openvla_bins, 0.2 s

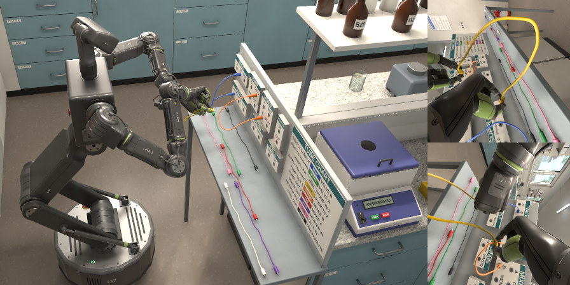R -19 -143 1928, 74 60 31, 19 -63 76, 2, tips 15 35 124, 16 58 125, 7 45 63, -10 42 56, -22 42 50. L -51 -142 2068, 65 25 72, -47 -62 63, 2, tips 15 -35 124, 16 -59 125, 7 -45 63, -10 -43 56, -22 -41 51. Base. Camera 1373, 7 -75 -66

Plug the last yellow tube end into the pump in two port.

127 122 132 128 127 127 0 128 128 128 128 128 128 128 128 128 128 128 128 128 128 128 159 132 132 125 142 143 0 128 128 128 128 129 128 128 128 128 128 128 128 128 128 128 128 128 128
